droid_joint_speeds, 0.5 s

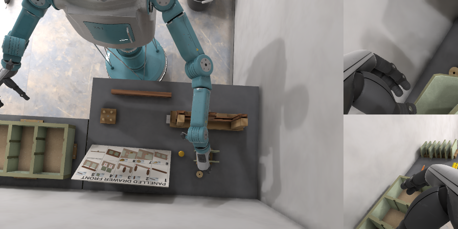R joints 38 39 -3 141 16 -115 113, 486 -339 1165, 78 29 -55, 26 -96 -13, 96, tips 15 -12 123, 21 106 124, 4 106 125. L joints 70 36 -47 49 29 -56 3, 693 475 966, 5 42 -90, -100 -1 -5, 22, tips 15 -28 125, 24 -65 126, 6 -65 125. Torso joints 330. Base. Camera 637 298 2244, -12 0 -99, -5 100 0

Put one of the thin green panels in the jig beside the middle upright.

[0.00, 0.00, 0.00, 0.00, 0.00, 0.00, 0.00, 0.00, 0.000, 0.000, 0.000, 0.000, 0.000, 0.000, 0.000, 0.000, 0.000, -0.05, -0.02, 0.00, -0.07, -0.01, 0.10, -0.01, 0.77, 0.000, 0.000, 0.000, 0.000, 0.000, 0.000, 0.000, 0.000, 0.000, 0.000, 0.000, 0.000, 0.000]
